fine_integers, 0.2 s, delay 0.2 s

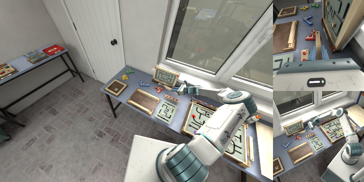R 696 -39 69, 36 74 -56, 89 -45 -2, 17. Base. Camera -2 166 827, 62 14 -78, 22 -98 0
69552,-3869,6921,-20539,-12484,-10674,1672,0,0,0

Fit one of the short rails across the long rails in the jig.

67202,4159,7465,-22962,-9102,-11595,0,1,0,-3
